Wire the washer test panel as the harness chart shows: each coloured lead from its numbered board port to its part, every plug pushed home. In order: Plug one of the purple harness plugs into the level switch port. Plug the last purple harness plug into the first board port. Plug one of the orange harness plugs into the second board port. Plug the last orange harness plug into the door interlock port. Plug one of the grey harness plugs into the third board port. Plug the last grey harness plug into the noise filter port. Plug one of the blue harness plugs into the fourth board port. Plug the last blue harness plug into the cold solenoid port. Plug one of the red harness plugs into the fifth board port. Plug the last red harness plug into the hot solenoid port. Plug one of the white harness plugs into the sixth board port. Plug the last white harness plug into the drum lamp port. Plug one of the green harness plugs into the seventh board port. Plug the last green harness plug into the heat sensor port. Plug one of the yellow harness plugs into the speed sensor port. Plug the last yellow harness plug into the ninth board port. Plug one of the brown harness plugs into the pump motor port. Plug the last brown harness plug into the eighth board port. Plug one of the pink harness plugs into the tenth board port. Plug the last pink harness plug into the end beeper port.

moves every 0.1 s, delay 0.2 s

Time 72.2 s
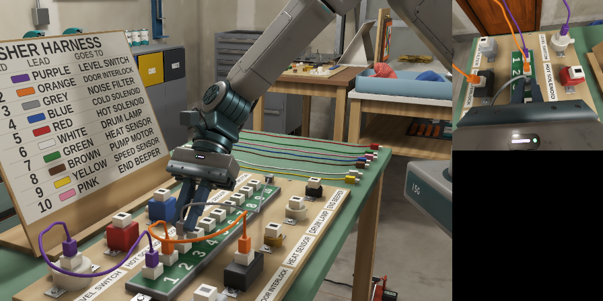C518 R481590425470573438410500544013e562487459

hold
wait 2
R499505499501500500500
R499509498
R499512497501500499500
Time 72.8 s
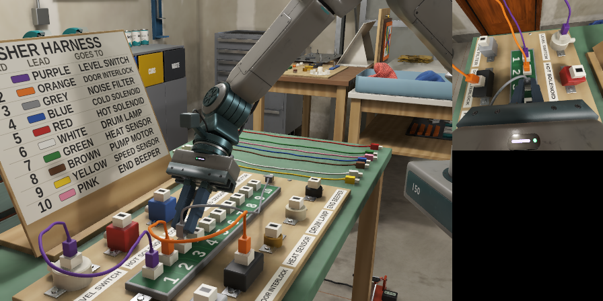C518 R481591425470573438410500544013e562487459

R498512497
R498512497
hold
hold
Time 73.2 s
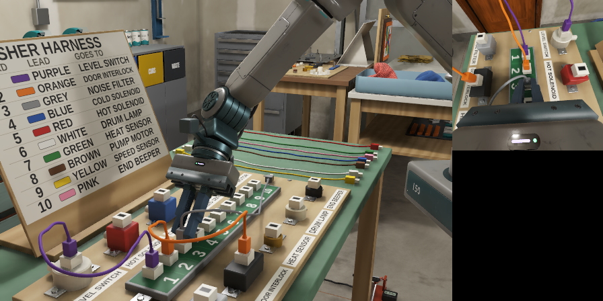C518 R481593425470573438410500544013e561489459

R499503499
R500499500500500500500
R500498500
R500497500
hold
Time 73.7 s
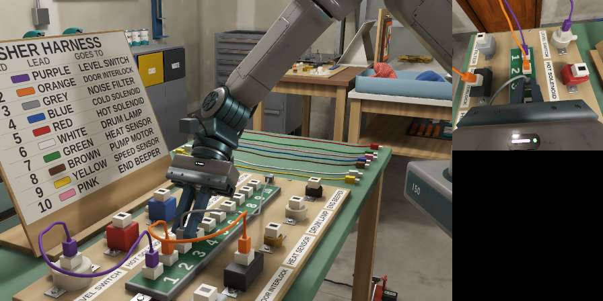C518 R481593425470573439410500544013e561488459

hold
R500499500499500501500
R500501500
hold
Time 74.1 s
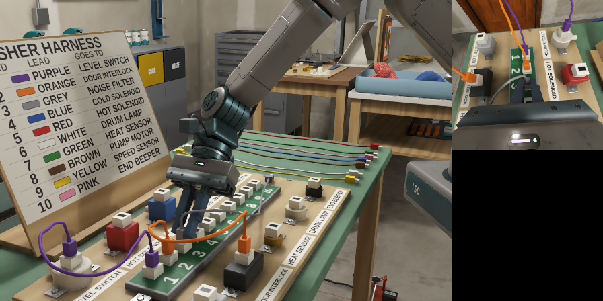C518 R481593425470573439410500544013e561488459

R500502500500500500513
hold
hold
hold
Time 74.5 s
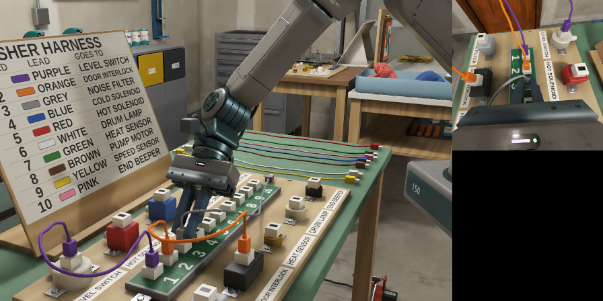C518 R481593425470573438410500544026e561489459

R500499500
R501497501
R502494503
R503488507
R504483510
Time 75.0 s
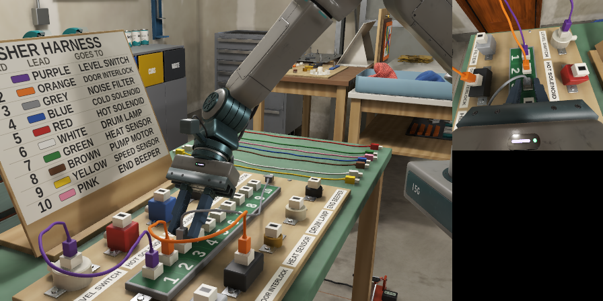C518 R481592425470573438410500544026e562488460

R507476514
R509470517501500499500
R511464521503500498500
R513462523506499497500
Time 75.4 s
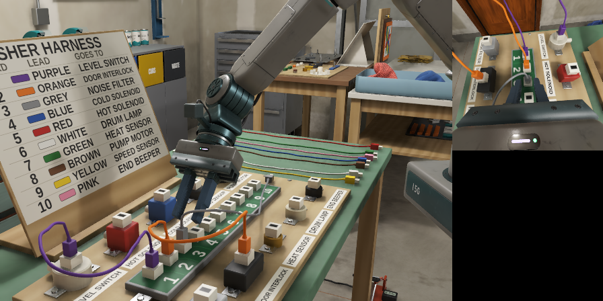C518 R483584430470573439410500544026e567481462

R515460527508498496500
R516459529511498495500e527480499
R517460531513497494500e526483496
R518463532515497493500
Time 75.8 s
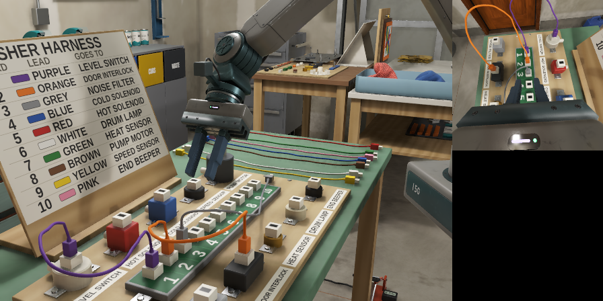C518 R489568440474580445410500543026e579471464

R518472535516497492500
R518481536517497492500
R518493535518497493500
R519504534518497493500
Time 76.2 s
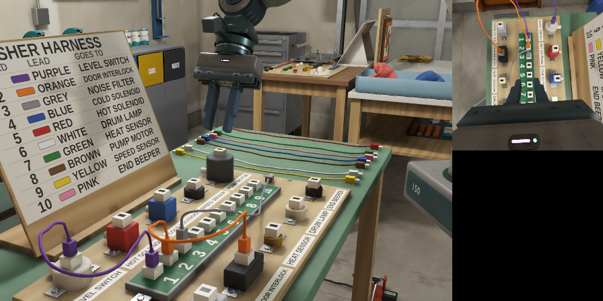C518 R497554455484592463408500539026e587467463

R519516535519497493500
R518525536519497493500
R518529535519497493500
R519529536519497493500
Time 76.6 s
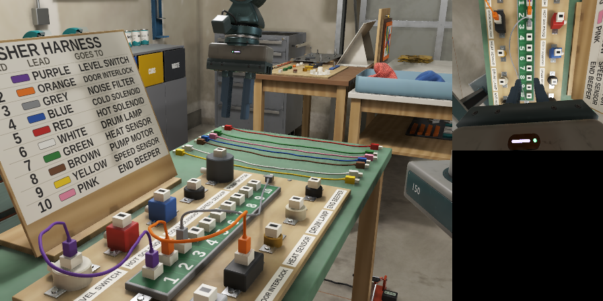C518 R505557470494599488407499535026e588467460

R518528536519497493500
R518528535519497494500
R518529535519496494500
R518528535518497493500
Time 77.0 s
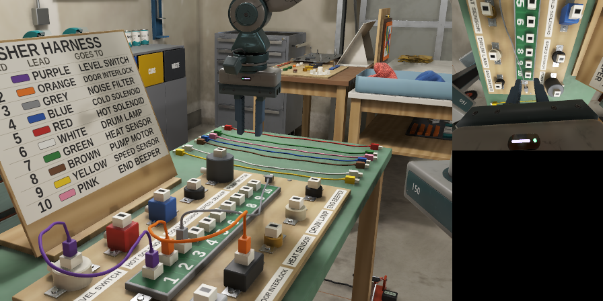C518 R512569485504599515405499531026e585470454

R517525533517497494500
R515522530516497495500
R513518524513498496500
R510514519510499496500
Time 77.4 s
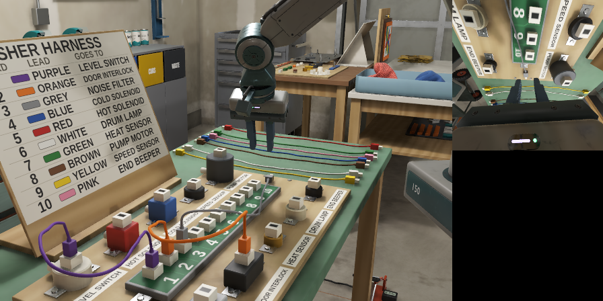C518 R519580499510591540403500526026e579477446

R506509513507499497500
R504506508505499499500
hold
hold
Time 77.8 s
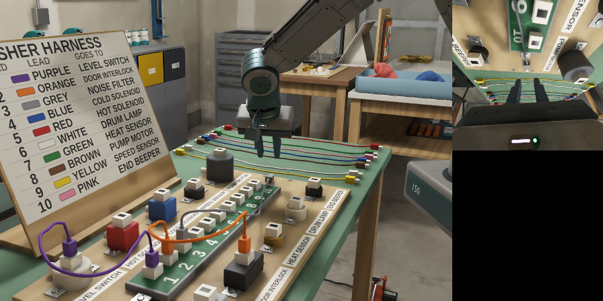C518 R523585506514584552403501525026e575482441

hold
R501504502502501499500
R501510504504503498500
R501518506506504498500
